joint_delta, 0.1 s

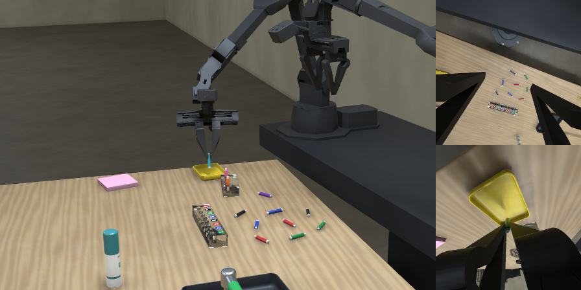R joints 18 17 111 43 41 -86, 453 -247 53, 15 51 -84, -96 27 -1, 6. L joints 62 34 36 0 112 62, 291 36 255, -2 3 -100, 0 100 3, 66. Camera 955 1320 544, -31 -91 -27, -95 33 -3

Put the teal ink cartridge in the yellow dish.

R499500502504499497495
